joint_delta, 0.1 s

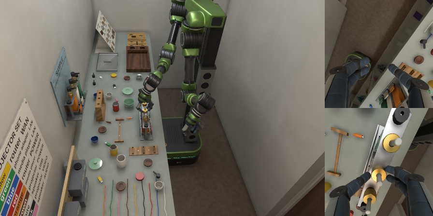R joints -68 45 56 -25 -74 -136, 370 398 162, -5 -3 -100, -91 -42 6, 33, tips 0 -27 145, 12 23 147, -12 23 147. L joints 94 14 118 40 -110 133, 118 658 217, 0 0 -100, 91 42 0, 42, tips 0 30 146, 12 -29 146, -12 -29 147. Torso joints 705. Base. Camera 454 1545 1288, -13 -71 -69, -99 11 7

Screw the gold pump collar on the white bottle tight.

R510479538573541357493t500503501i500495500m500495500 L500500499500500500499t500500500i500500500m500500500 B500500500
